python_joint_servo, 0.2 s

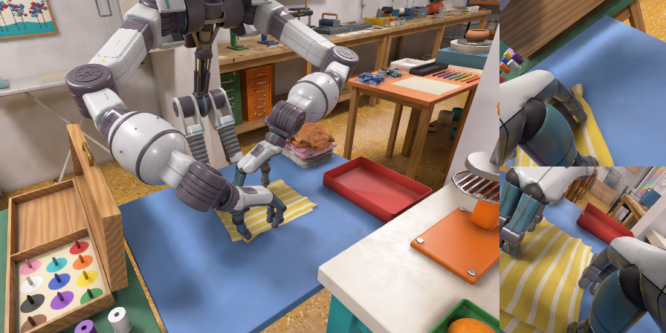R joints 88 45 -81 63 127 -65 -87, 786 -277 27, 0 16 -99, 5 99 16, 55, tips 22 21 153, 30 96 155, 6 96 154. L joints 86 18 -86 88 81 -51 -26, 636 -195 21, 0 0 -100, 0 100 0, 56, tips 21 -20 153, 30 -96 155, 6 -97 154. Torso joints 487. Base. Camera 1302 -621 585, -73 46 -51, 55 83 -5
right.servo_j([1.533, 0.792, -1.421, 1.107, 2.216, -1.129, -1.512])
right.gripper.move(0.055)
right.move_thumb(0.022, 0.021, 0.153)
right.move_index(0.030, 0.096, 0.155)
right.move_middle(0.006, 0.096, 0.154)
left.servo_j([1.508, 0.308, -1.501, 1.530, 1.421, -0.887, -0.457])
left.gripper.move(0.056)
left.move_thumb(0.021, -0.020, 0.153)
left.move_index(0.030, -0.096, 0.155)
left.move_middle(0.006, -0.097, 0.154)
torso.move(0.487)
base.move(0.000, 0.000, 0.000)

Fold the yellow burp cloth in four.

right.servo_j([1.526, 0.797, -1.416, 1.104, 2.220, -1.133, -1.521])
right.gripper.move(0.060)
right.move_thumb(0.022, 0.016, 0.154)
right.move_index(0.030, 0.097, 0.155)
right.move_middle(0.006, 0.097, 0.154)
left.servo_j([1.509, 0.307, -1.501, 1.528, 1.422, -0.887, -0.458])
left.gripper.move(0.057)
left.move_thumb(0.022, -0.019, 0.153)
left.move_index(0.030, -0.097, 0.155)
